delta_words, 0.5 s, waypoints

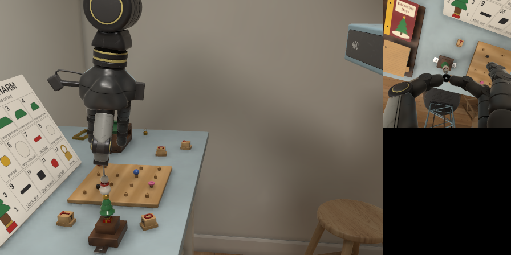R -169 283 685, -14 99 2, -12 -4 99, 12, tips 0 -20 158, 30 98 175, 0 15 160, -30 98 175. Base. Camera 1261, 0 31 95, 100 0 0

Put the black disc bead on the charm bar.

R left 1 down 1 near 1 tipaway 0 close 12t500504498i500500500m500495498r500500500 B500500500
